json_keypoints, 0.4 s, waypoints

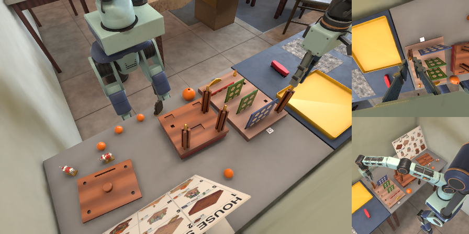R 618 366 174, 0 1 -100, 0 -100 -1, 19. Base. Camera 804 -210 629, -50 29 -81, 54 84 -4
{"arm": {"points": [618.4, 365.0, 294.3, 618.0, 385.6, 174.5, 618.0, 346.1, 174.2]}, "base": [0.0, 0.0, 0.000]}

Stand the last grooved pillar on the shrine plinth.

{"arm": {"points": [617.9, 365.8, 259.0, 618.1, 385.6, 139.0, 618.4, 346.2, 138.9]}}
